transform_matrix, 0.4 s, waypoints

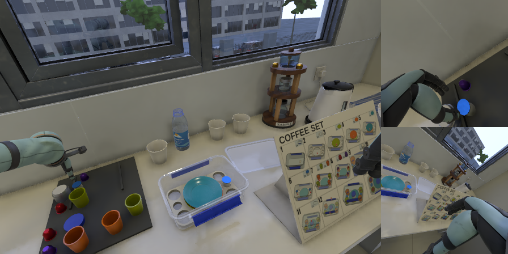R 363 -78 1138, 0 0 -100, 100 0 0, 81, tips 13 -10 103, 18 89 104, 3 90 105. L 473 663 851, -1 0 -100, -45 -89 0, 39, tips 13 -13 105, 18 -65 106, 3 -65 105. Base. Camera 207 37 1297, 78 36 -51, 37 -92 -9
right matrix: 0.001 1.000 -0.001 0.363 1.000 -0.001 -0.004 -0.078 -0.004 -0.001 -1.000 1.138; gripper: 0.081; thumb: 0.013 -0.010 0.103; index: 0.018 0.089 0.104; middle: 0.003 0.090 0.105
left matrix: 0.892 -0.451 -0.006 0.473 -0.451 -0.892 0.002 0.663 -0.007 0.001 -1.000 0.851; gripper: 0.039; thumb: 0.013 -0.013 0.105; index: 0.018 -0.065 0.106; middle: 0.003 -0.065 0.105
base: 0.000 0.000 0.000

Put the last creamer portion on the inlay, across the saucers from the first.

right matrix: 0.001 1.000 0.000 0.363 1.000 -0.001 -0.005 -0.078 -0.005 0.000 -1.000 1.138
left matrix: 0.893 -0.451 -0.007 0.472 -0.451 -0.893 0.002 0.663 -0.007 0.001 -1.000 0.850; gripper: 0.040; thumb: 0.013 -0.014 0.105; index: 0.018 -0.064 0.106
